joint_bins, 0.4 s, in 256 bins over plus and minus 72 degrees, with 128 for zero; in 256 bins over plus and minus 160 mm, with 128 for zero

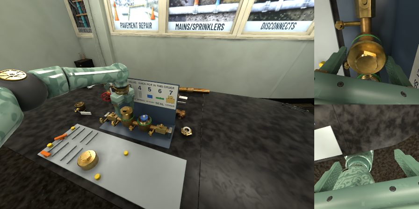R joints 160 61 -95 116 -111 156 -168, 339 -285 407, 0 -1 -100, -25 -97 0, 110. L joints 116 23 -115 59 138 -94 121, 661 221 118, -1 1 -100, 88 -48 -1, 80. Torso joints 202. Base. Head 6 36. Camera 216 9 500, 80 8 -59, 10 -100 0

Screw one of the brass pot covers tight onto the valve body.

128 128 128 128 128 128 128 255 126 129 133 128 125 125 102 144 127 128 128 128 128 128
